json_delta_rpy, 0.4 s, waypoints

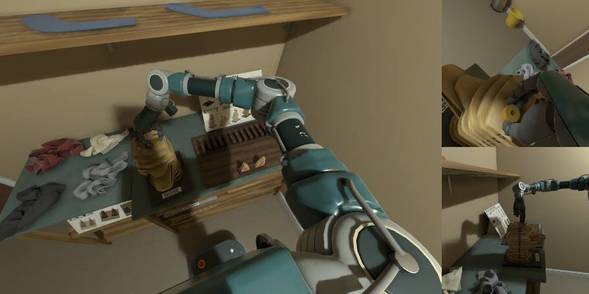R 546 88 277, 0 -1 -100, -20 98 -1, 23, tips 15 27 125, 24 65 126, 7 65 125, -10 40 66, -22 39 59. Base. Head -20 53. Camera 124 -29 715, 56 -20 -80, -34 -94 0

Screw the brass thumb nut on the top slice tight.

{"arm": {"position": {"x": 0.1, "y": -1.0, "z": -2.3}, "rotation": {"roll": -0.2, "pitch": 0.1, "yaw": -7.9}, "grip": 0.05, "thumb": {"thumb_x": 1.9, "thumb_y": 24.3, "thumb_z": -9.1}, "index": {"index_x": -2.2, "index_y": -12.1, "index_z": -4.9}, "middle": {"middle_x": -1.3, "middle_y": -9.5, "middle_z": -4.5}, "ring": {"ring_x": 0.0, "ring_y": 0.0, "ring_z": -2.9}, "little": {"little_x": 1.1, "little_y": -0.2, "little_z": -2.8}}, "head": {"pan": 0.1, "tilt": -0.1}}
